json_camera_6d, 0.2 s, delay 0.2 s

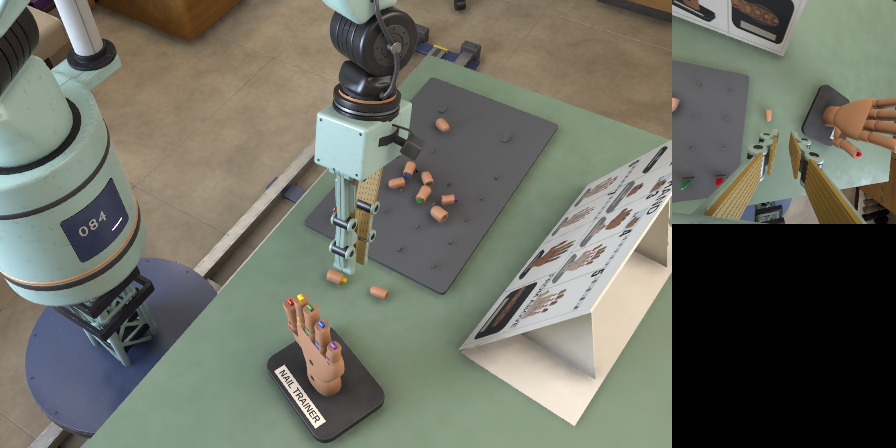R 24 44 1077, -7 83 55, -57 42 -71, 22. Base. Camera 968, -5 -63 -78
{"arm": {"position": [0.024, 0.044, 1.077], "rotation": [0.818, 0.361, -0.448, -0.571, 0.419, -0.706], "gripper": 0.022}, "base": [0.000, 0.000, 0.000]}

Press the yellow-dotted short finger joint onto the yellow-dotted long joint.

{"arm": {"position": [0.026, 0.053, 1.101], "rotation": [0.894, 0.342, -0.290, -0.445, 0.601, -0.664], "gripper": 0.022}, "base": [0.000, 0.000, 0.000]}
